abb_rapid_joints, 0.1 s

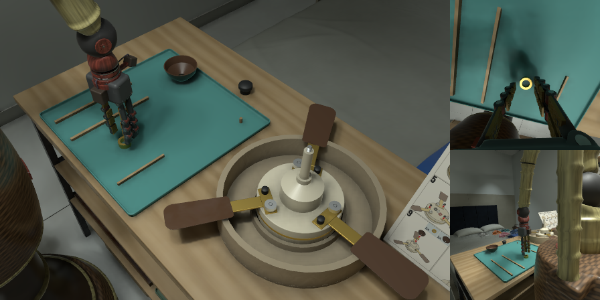R joints 7 9 47 106 0 17 149, 441 -50 54, 0 0 -100, 41 -91 0, 44. Torso joints 254. Base. Camera 169 -857 868, 40 54 -74, 79 -61 -1
MoveAbsJ [7.0,9.1,47.3,106.0,-0.1,17.2,149.2], vmax, fine, tool0;
g_MoveTo 44.1;
Set_torso [253.7];
Set_base [0.0,0.0,0.0];

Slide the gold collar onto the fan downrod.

MoveAbsJ [7.4,9.2,47.3,105.9,-0.1,17.2,148.8], vmax, fine, tool0;
Set_base [-0.1,0.2,0.0];
